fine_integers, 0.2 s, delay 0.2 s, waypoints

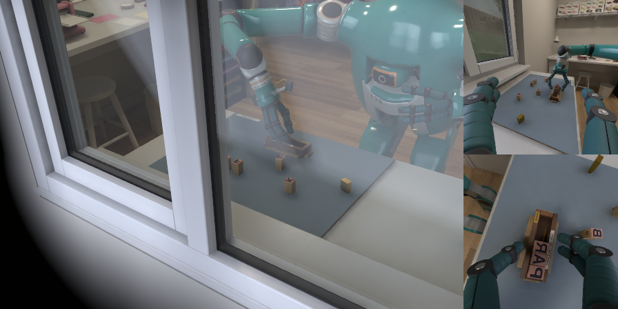R 484 -159 817, 0 51 -86, 96 24 15, 53, tips 0 -36 145, 12 34 146, -12 35 147. L 481 168 989, 33 -94 -7, -95 -32 -2, 126, tips 0 75 145, 12 -74 147, -12 -74 147. Camera 1596 551 1521, -67 -55 -50, -61 79 -5
48434,-15886,81672,-16535,-22148,-6035,5297,0,-3565,14538,1151,3386,14650,-1152,3499,14663,48078,16755,98906,15028,-10946,14216,12610,0,7515,14544,1152,-7410,14652,-1152,-7410,14652

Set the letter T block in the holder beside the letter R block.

49044,-16678,83672,-16530,-22148,-6034,5966,0,-3902,14508,1151,3789,14637,-1152,3870,14630,48076,16754,98906,15028,-10947,14215,12610,0,7516,14544,1152,-7410,14652,-1151,-7410,14652
